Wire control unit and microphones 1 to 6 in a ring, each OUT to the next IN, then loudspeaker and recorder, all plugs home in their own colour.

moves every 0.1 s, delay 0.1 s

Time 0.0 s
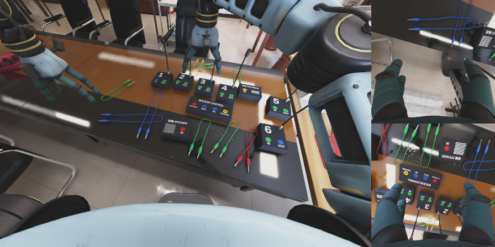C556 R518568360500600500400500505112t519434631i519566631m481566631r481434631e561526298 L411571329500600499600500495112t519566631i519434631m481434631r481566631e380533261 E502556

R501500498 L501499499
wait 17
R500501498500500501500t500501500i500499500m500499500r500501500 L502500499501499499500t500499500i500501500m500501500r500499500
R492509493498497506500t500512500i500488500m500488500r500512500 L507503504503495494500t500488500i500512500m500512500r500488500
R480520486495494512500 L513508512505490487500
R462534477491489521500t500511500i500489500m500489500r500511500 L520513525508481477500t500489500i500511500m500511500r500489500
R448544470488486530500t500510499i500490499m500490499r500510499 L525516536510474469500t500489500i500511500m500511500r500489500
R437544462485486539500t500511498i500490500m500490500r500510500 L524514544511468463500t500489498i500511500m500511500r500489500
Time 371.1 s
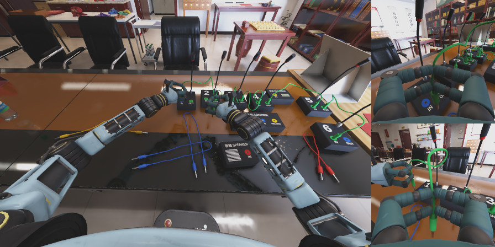C550 R534592363457514589590501543000t519492609i519507610m481508609r481492609e594608251 L504593388569504572572511431000t519506608i519494608m481492609r481507609e413589289 E504550

R510498503t500507494i500489491m500489492r500510492 L524507524
Rt500505496i500492494m500493495r500507495 L516505516
Rt500505497i500493496m500494496r500506496 L509503508500499500500
R500499499500501500500
Rt500505497 L502500501t500495497i500507495m500509493r500491494
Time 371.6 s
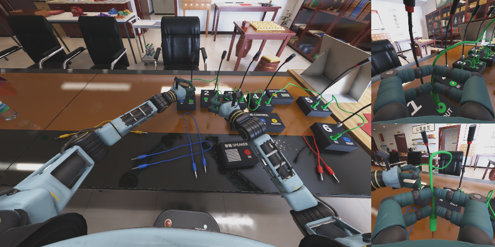C550 R538592364461510591592500539000t519492610i519508610m481509609r481492609e592610249 L512595397568503573572513432000t519506608i519494608m481492609r481507609e426587297 E504550

Lt500497499i500504497m500506496r500494496
Ri500493495
Lt500497498
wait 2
L503503497
L507506496
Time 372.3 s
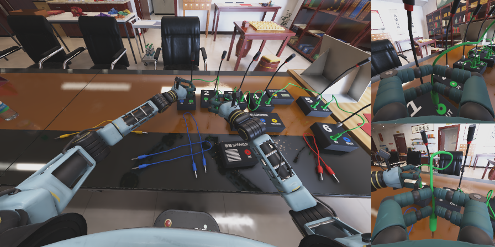C550 R538592364461511592592501539000t519492610i519508610m481509609r481492609e592611249 L512595397568503573572513432000t519506609i519493609m481492610r481507609e427587297 E504550

L507507497
L506507499
L504506500
L503506501
L502506501
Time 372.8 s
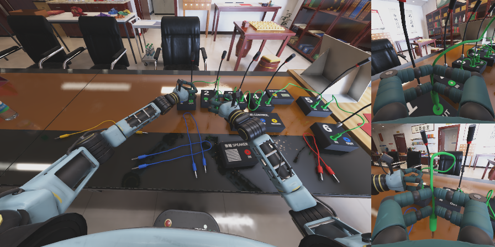C550 R538592364461511592592501539000t519492610i519508610m481509609r481492609e592611249 L514598397568503573572513432000t519506609i519493609m481492610r481507609e429589296 E504550

L502505501
L501505500
L500505499
L499504498
hold
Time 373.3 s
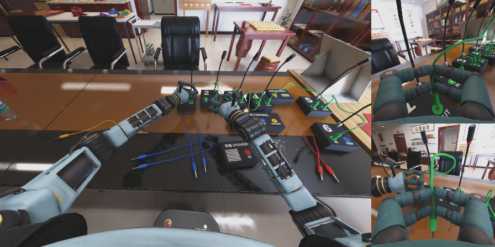C550 R538592364461511592592501539000t519492610i519508610m481509609r481492609e592611249 L515600398568503573572513432000t519506609i519493609m481492610r481507609e431589297 E504550

hold
hold
L500504499
L500510499
L501514498
